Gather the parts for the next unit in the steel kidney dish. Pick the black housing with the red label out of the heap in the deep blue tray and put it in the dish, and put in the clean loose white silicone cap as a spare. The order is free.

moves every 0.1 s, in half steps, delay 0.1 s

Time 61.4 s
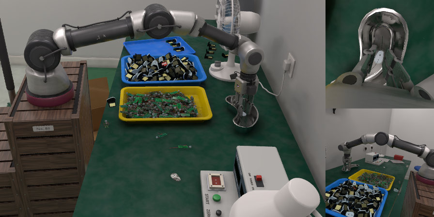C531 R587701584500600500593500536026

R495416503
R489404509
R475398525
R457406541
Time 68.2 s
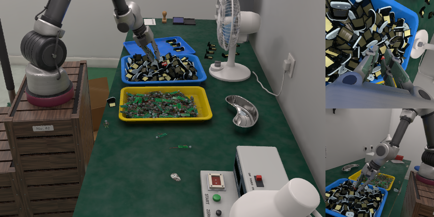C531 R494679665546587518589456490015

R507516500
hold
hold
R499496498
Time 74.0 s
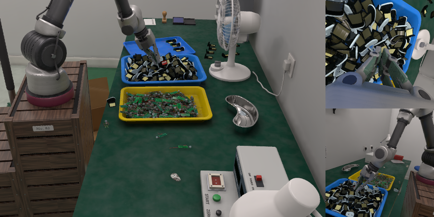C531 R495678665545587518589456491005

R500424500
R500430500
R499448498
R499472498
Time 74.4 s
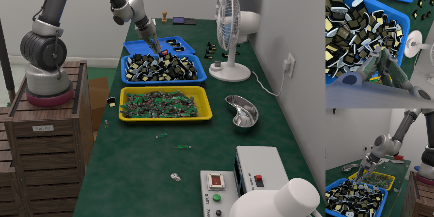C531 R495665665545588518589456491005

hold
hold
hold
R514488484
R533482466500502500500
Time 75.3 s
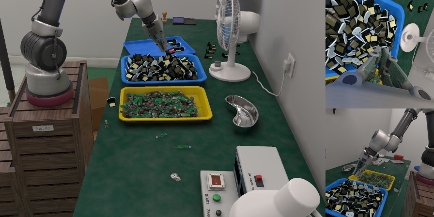C531 R508661654543589516590459487005

R578498424493522511500
R579500423494522513500
R580504420495522515500
R582506419495522515500
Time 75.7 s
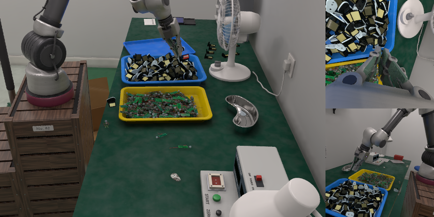C531 R524661638536593508591467475005

R582506419495522515500
R583508421497520514500
R582508419498520515500
R582508419498522515500
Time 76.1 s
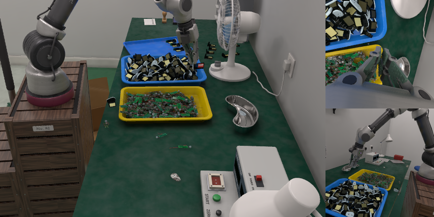C531 R540663623527596502590476463005

R583506421499522514500
R581508422499522514500
R581508422501520513500
R581508422501520513500
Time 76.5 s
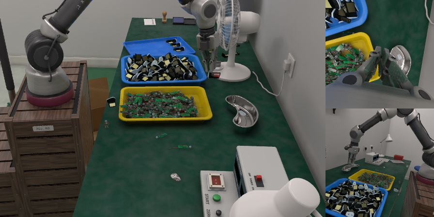C531 R557665607516599499585486450005

R581510422501520513500
R579516423501522513500
R578524424503520512500
R575532428504518510500
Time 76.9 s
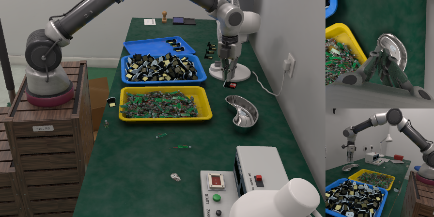C531 R574668591505600499578495438005

R566540436501512506500
R555546448500506504500
R537542465
R522532479
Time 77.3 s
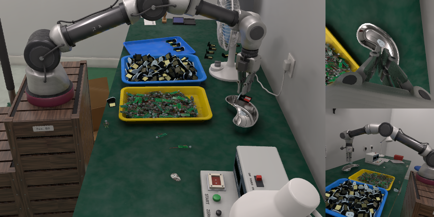C531 R587677579500600500574500432005

R509514492
R503504498499502498500
hold
R498496501
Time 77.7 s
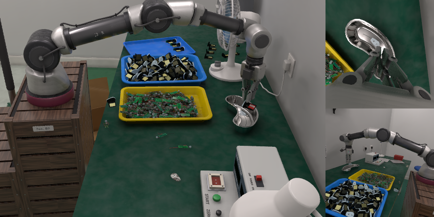C531 R589681577500600500573500432005

hold
hold
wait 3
R497496502
hold
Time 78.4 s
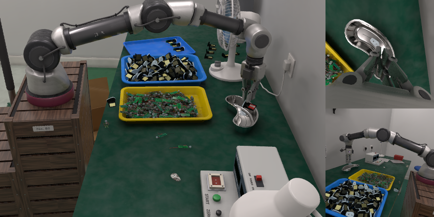C531 R589681577500600500573500432005

hold
R498496501
hold
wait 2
R498518497500506500500
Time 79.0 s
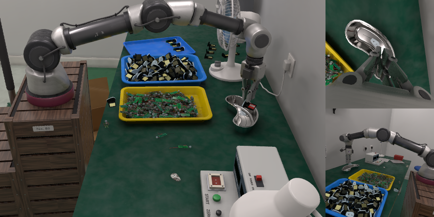C531 R589680577500600500573500432005

R499540491500514500500
R498556489
R499550494500506500500
R497540499
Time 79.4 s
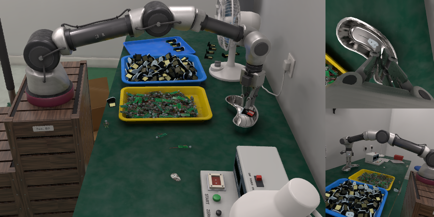C531 R589690576500600500569500427005

R498526501500500500510
R498512501500500500509
hold
hold
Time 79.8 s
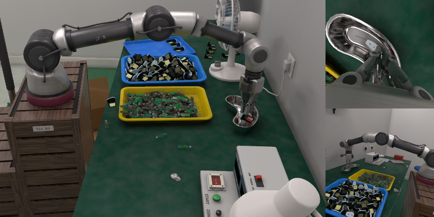C531 R589694576500600500568500427015

hold
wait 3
R497472499
R496444500500500500540
R491410501502500499540
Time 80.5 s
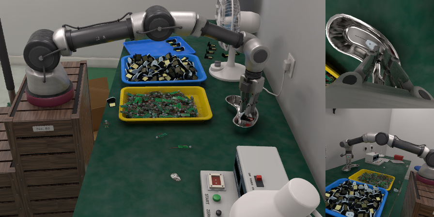C531 R589692576500600500568500427015

R484396501500500500540
R474392500500500500540
R467406499500500500540
R468430498500500500540
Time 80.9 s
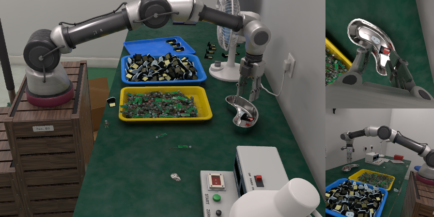C531 R586672576500600501568500427055

R474452500500500500540
R485478502498500501540
R494490501500500500540
R498496501500500500535
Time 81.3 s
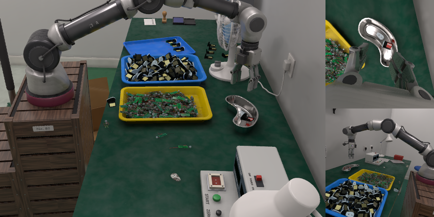C531 R582664576500600500568500427090

hold
hold
R497498499
hold
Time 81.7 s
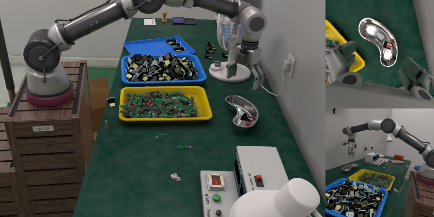C531 R582664575500600500568500427112

hold
R498496501
hold
hold
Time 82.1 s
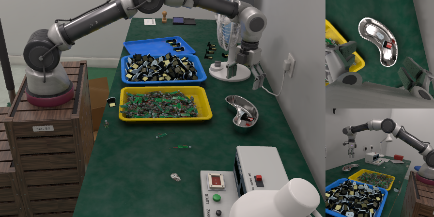C531 R582664575500600500568500427112

hold
hold
hold
hold
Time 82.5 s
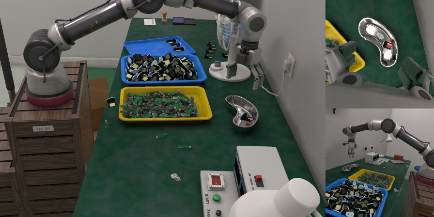C531 R582664575500600500568500427112

done
